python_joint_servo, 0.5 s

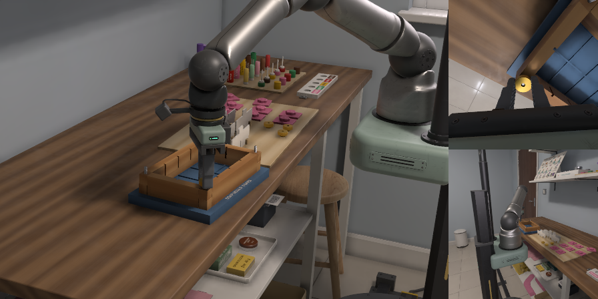R joints -50 57 26 63 -24 65 39, 336 597 85, 0 0 -100, 60 -80 0, 24. Torso joints 503. Base. Camera -175 1776 639, 35 -87 -36, -92 -39 4
arm.servo_j([-0.878, 0.997, 0.463, 1.107, -0.423, 1.128, 0.685])
arm.gripper.move(0.024)
torso.move(0.503)
base.move(0.000, 0.000, 0.000)

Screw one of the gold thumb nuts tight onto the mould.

arm.servo_j([-1.000, 0.966, 0.215, 1.100, -0.194, 1.100, 1.680])
arm.gripper.move(0.019)
